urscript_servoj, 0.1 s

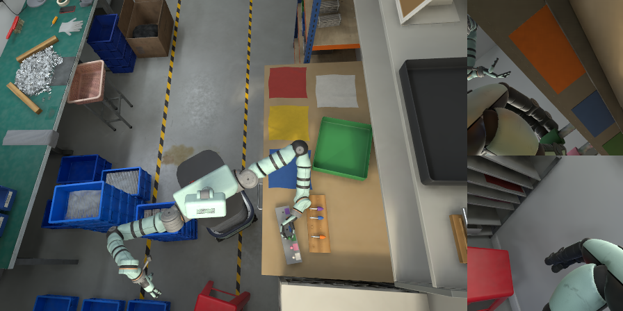R joints 143 136 -82 127 138 -108 58, 378 -424 197, 0 0 -100, 100 0 0, 81, tips 13 -10 103, 18 89 104, 3 90 105. L joints 90 115 -97 128 26 41 -51, 497 259 61, 90 -39 -17, 40 92 -1, 14, tips 12 -25 105, 18 -51 106, 4 -52 105. Torso joints 92. Base. Camera 565 115 1592, -38 7 -92, 47 87 -13
servoj([2.4926, 2.3768, -1.4358, 2.2219, 2.4027, -1.8903, 1.0096]) # right
rq_move(0) # right
set_thumb([0.013, -0.010, 0.103]) # right
set_index([0.018, 0.089, 0.104]) # right
set_middle([0.003, 0.090, 0.105]) # right
servoj([1.5673, 2.0002, -1.6962, 2.2421, 0.4562, 0.7216, -0.8961]) # left
rq_move(210) # left
set_thumb([0.012, -0.025, 0.105]) # left
set_index([0.018, -0.051, 0.106]) # left
set_middle([0.004, -0.052, 0.105]) # left
set_torso([0.092])
set_base([0.000, 0.000, 0.0000])

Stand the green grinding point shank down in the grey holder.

servoj([1.5671, 2.0003, -1.6965, 2.2419, 0.4551, 0.7211, -0.8961]) # left
rq_move(200) # left
set_thumb([0.012, -0.023, 0.105]) # left
set_index([0.018, -0.053, 0.106]) # left
set_middle([0.004, -0.055, 0.106]) # left
